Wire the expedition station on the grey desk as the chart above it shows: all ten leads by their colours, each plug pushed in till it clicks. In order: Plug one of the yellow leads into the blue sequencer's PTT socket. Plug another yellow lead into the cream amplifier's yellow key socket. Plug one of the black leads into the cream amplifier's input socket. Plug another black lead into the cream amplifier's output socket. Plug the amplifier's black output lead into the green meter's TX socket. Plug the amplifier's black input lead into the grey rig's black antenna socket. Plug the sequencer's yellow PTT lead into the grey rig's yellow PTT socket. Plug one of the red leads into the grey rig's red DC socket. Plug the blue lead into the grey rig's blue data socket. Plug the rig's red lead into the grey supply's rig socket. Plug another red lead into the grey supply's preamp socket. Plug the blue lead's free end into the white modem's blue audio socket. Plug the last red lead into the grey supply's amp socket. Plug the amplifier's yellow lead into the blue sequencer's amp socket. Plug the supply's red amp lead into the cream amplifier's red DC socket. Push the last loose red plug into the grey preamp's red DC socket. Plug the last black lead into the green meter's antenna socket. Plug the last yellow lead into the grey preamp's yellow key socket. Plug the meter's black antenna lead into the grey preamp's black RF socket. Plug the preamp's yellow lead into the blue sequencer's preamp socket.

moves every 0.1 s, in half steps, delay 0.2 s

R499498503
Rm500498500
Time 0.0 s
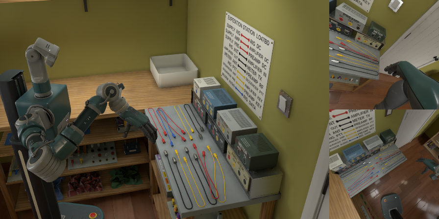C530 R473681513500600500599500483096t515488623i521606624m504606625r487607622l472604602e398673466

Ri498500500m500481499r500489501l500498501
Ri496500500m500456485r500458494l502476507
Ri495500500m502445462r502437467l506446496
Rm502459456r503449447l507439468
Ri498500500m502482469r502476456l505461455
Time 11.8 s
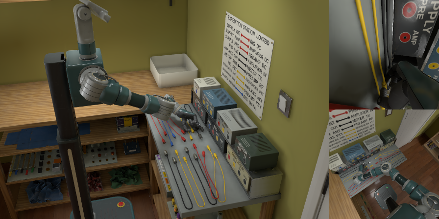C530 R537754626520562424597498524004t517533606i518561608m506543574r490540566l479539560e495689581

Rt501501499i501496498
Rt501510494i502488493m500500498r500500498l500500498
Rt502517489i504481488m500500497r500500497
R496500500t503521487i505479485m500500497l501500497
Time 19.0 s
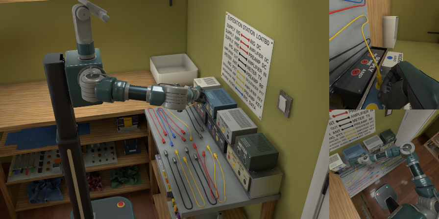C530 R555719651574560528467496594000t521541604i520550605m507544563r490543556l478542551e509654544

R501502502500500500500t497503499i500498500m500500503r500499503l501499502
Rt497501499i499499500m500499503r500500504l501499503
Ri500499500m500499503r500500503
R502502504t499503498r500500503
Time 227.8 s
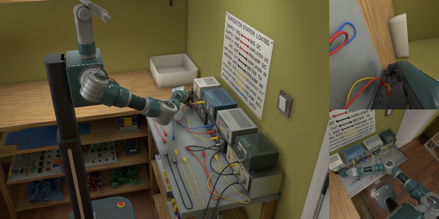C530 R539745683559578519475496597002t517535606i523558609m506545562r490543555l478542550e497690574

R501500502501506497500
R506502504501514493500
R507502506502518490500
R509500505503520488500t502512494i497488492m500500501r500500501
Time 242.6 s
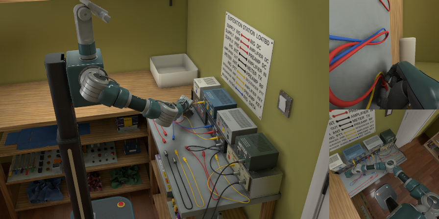C530 R537754679556573538444500583005t517532606i518561608m506543574r490540566l478539560e498690570

R497502499t501507496i502492496m500500499r500500499l500500499
Rt502516491i503484490m500500497r500500497l501500497
Rt503522487i504480486
R497500499i504479486m500500497r500500497
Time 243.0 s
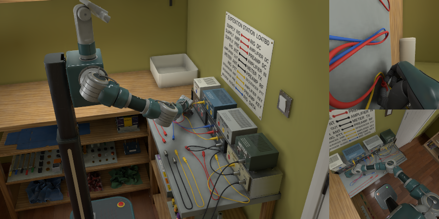C530 R537754679556573538444500583003t517533606i518559608m506543574r490540565l478539559e498690571

R497494497m500500497r500500497l501500498
R497484499t503521486m500500497l501500498
R498476505500510500500t502518488i504482488m500500497r500500497l500500498
R496472511501520502500t501514492i503485492m500500497l500500498
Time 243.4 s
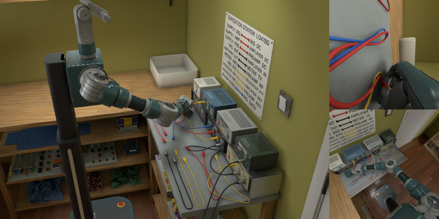C530 R537754679556574538444500583002t517534607i518559608m506543570r490540562l479539556e498689570

R496474515502526504500t501510494i502489494m500500497r500501497l500500498
R497478517502530504500t501511494m500500497l500501498
R497480517503532503500i502488494m500500497r500501498l500501498
R499482513503532503500t501513493i503487493m500501498
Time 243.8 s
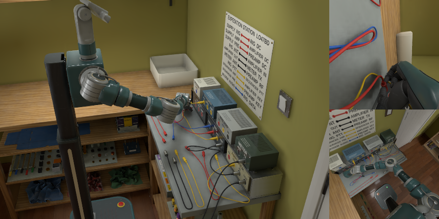C530 R537749680559574531455499589002t518534607i518559608m506544566r490540559l479539554e500686570

R500486511502526504500t501515491i503485491r499501499l500501499
R499492507501514502500t502516491i503484490m500501499
R499496503t502511494i498489493m500501499r499501499l500501499
R500498500501502497500t503511495r500501499l500501499
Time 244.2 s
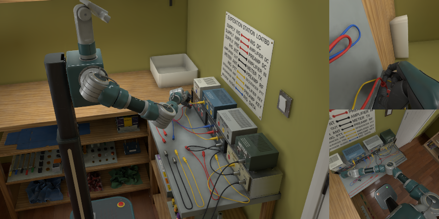C530 R537745683562576519476496597001t517535606i523558609m506544563r490541557l479541552e495694573

Rr500502499
hold
R498500501498500501500
R503500501497502508500
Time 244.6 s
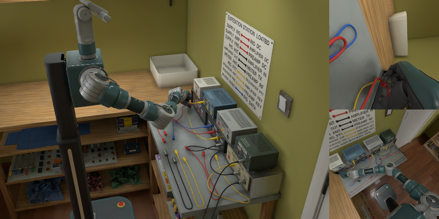C530 R537745683563575518478495597002t516535606i520558609m506545562r490542556l478542551e494695573

R510500502498504514500
R514500502497504512500
R514500502497502508500
R511498504500500504500
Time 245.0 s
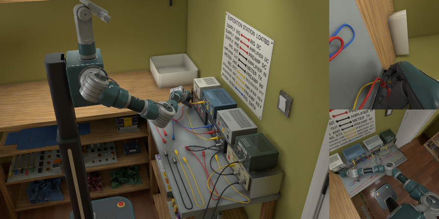C530 R539745683559579516480496598002t516535606i520558609m506545562r490543555l478542550e495693575

R508498503
hold
R501498502t503514493i501486492
Rt503516491i501484490
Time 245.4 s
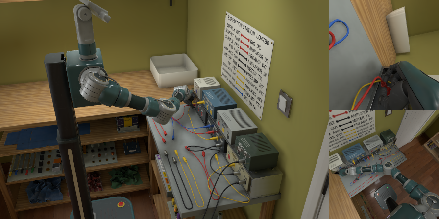C530 R541745684556581515481496598002t517534606i520558609m506545562r490543555l478542550e496690577

Rt503518489i503482488
Rt503521487i504481487
Rt503522486i504480486
R501500497499500498500t503524484i505478484
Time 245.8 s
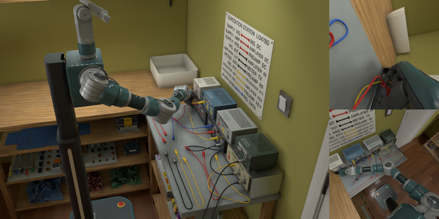C530 R541745684556581515481496598003t517534607i519558609m506545562r490543555l478542550e496690578

R502500499500500491500
R504500500502500484500
R506498499503498483500
R511498500503496488500
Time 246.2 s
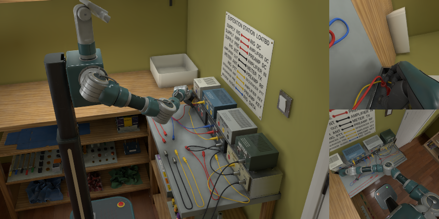C530 R542745684558580515480496598003t517534607i519558609m506545562r490543555l478542550e496691577

R516498502503496492500
R521496502
R522496499499498498500
R522496499499498498500
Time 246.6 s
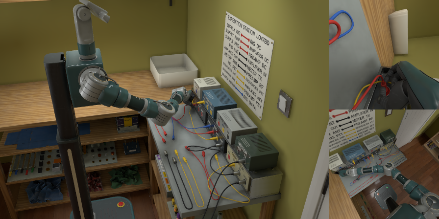C530 R542745685564574518477496597003t520534607i519558608m506545562r490543555l478542550e495692577

hold
R519498498
hold
hold
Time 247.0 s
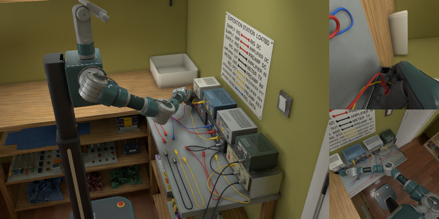C530 R543745685564574519476496597002t522534607i519557608m506545562r490543555l478542550e495691577

R518498496502498495500
R516498497503496488500
R516498497502498486500
R516498497503498488500
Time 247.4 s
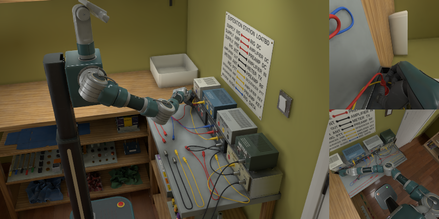C530 R543745685565573520475495597002t523534607i519557607m506545562r490543555l478542550e495691577

R519498498
R522496499500500496500
R522496499
hold
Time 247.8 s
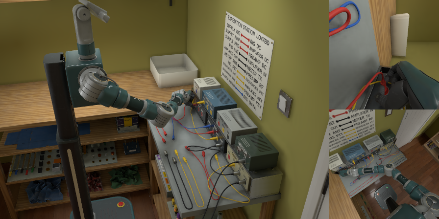C530 R544745685570567524472495596002t524535606i518557607m506545562r490543555l478542550e494694576

hold
R520496495499498498500
R518496492499496498500
R521498493501496497500
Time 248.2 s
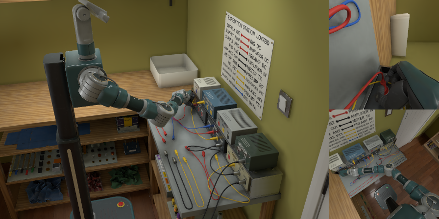C530 R544745685570567524472496596001t524535606i519557607m506545562r490543555l478542550e494694576

R521498493
R522496495
hold
hold
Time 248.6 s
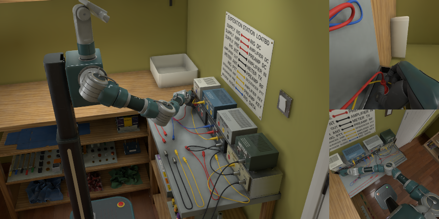C530 R545745685570567527468495595001t525535606i518558607m506545562r490543555l478542550e495692575

R515500493t496520487i504481488m500500501r500499501l500500501
R508502494t495510494i502491495m500499505r500498504l501498502
R504502494t496498499i500503499m500499507r500498508l501497505
R502504495t495493501i499508501m500497509r500498508l501498508e504494498
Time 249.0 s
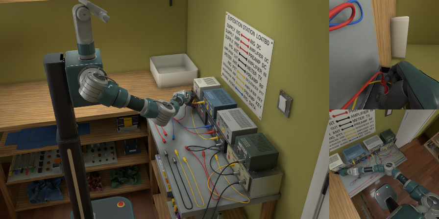C530 R545745685570566527468495595001t524535606i519558607m506545563r490543556l478542551e495692575

Rt494492501i498508501m500499508r500499503e504492500
R497498499t495494501i498506501r500500502l500500504
R492490497t498498500r500500502l500500503
R485482496499502503500i500499500
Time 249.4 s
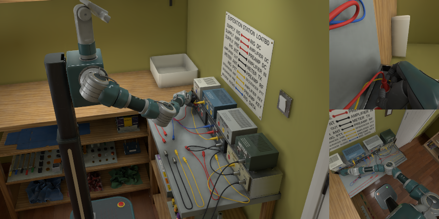C530 R545746684571566526469496595010t518529607i517565608m506543573r490540564l479539558e496692574

R466470487497504508500t500501500
R445462476496508515500t500501500
R427454465494518527500l500500499
R416452454491526535500
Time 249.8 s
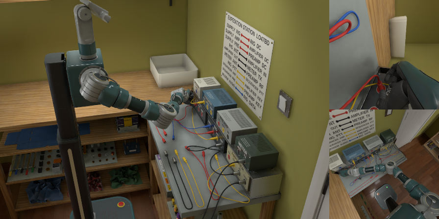C530 R540741682568569524471496596011t517528607i517566608m506543574r490540566l479539560e496693571

R413452443489536534500
R416456430490544531500
R432464421491554524500
R447476416490560517500
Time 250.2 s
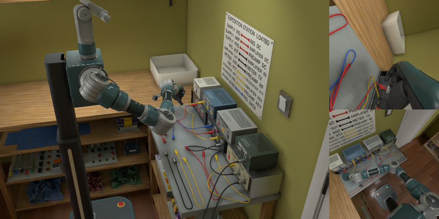C530 R522731670553584506494497600011t517529607i517565608m506543574r490540566l479539560e495696563

R463494418491564513500
R477512418490568507500e480524496
R486526421490568502500
R489532422492568497500
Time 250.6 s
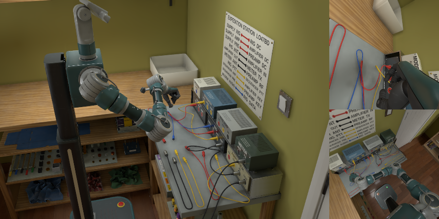C530 R511728651539590481538503592011t517529607i517565608m506543574r490540566l479539560e491702559

R482538425491568495500
R474542433492564493500
R474536452493550490500
R477530469494534492500
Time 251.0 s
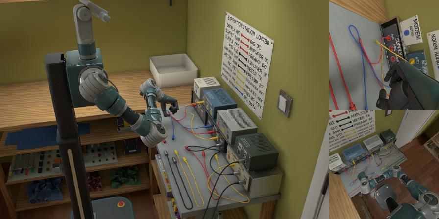C530 R508735633525588460578506562011t517529607i517565608m506543574r490540566l479539560e485709557

R479526477495526494500
R480524480495524494500e425556514
R475530478496522495500e396570514
R467538475496522495500e412550504
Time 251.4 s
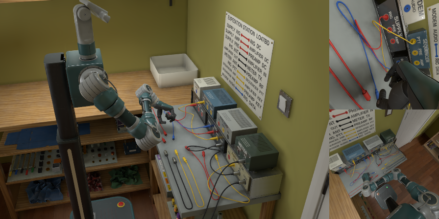C530 R503741626519585452592502540011t517529607i517565608m506543574r490540566l479539560e479714558

R475532483498514495500e449524499
R483524492498506496500
R492514497
hold
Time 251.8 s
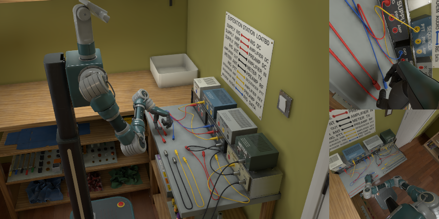C530 R497748621515584448596500527011t517529607i517565608m506543574r490540566l479539560e461725560

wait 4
R499500503
hold
hold
hold
R500500500496500500500
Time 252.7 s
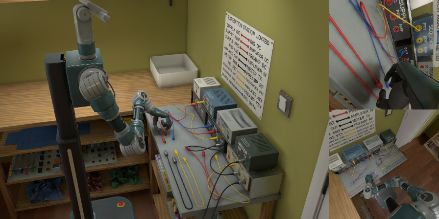C530 R497749621515584448596500527011t517529607i517565608m506543574r490540566l479539560e460725559

R502502499490498498500
R504506500487498495500e499500512
R504508500485498496500e491504513
R503508501485498496500e489504514
R504506500487498495500e492502512
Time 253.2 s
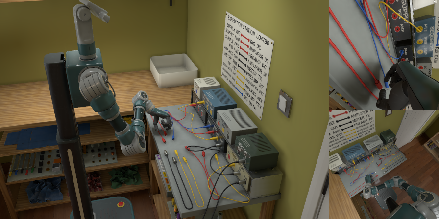C530 R498749620517580443596500528011t517529607i517565608m506543574r490540566l479539560e460725561

R503508501489498496500
R500510500495500498500
R500510500
R498510501
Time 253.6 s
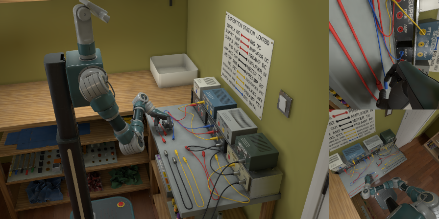C530 R499751620520574435596500529011t517529607i517565608m506543574r490540566l479539560e459726563

R498510501
R498510501
R498510501
R498510501
